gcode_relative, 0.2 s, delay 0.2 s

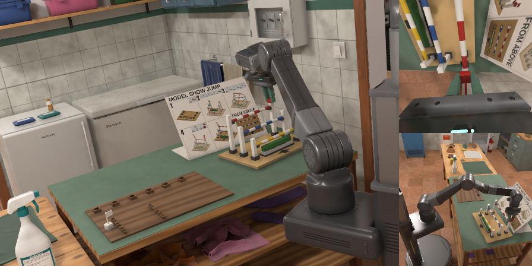R 577 -516 187, -4 -17 -99, 97 -25 0, 22. Base. Camera -603 1297 763, 64 -71 -30, -77 -62 -16

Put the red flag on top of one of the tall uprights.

G91 G1 X0.0 Y0.0 Z0.0 A0.0 B0.0 C0.0 S35.1
